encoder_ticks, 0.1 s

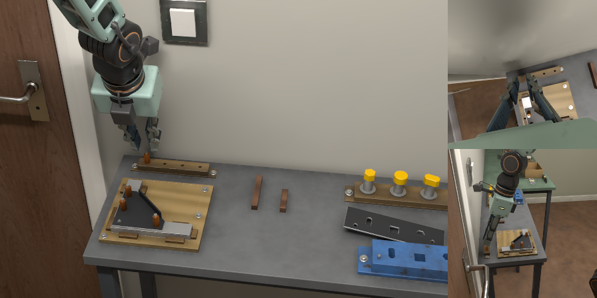R joints -21 43 5 106 11 12 -26, 538 270 73, 27 23 -94, 65 -76 0, 21. Torso joints 348. Camera 38 -542 829, 49 59 -64, 76 -65 -2
1809,2535,2109,3255,2171,2179,1747,21,348

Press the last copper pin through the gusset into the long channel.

1811,2535,2112,3258,2171,2172,1746,21,348
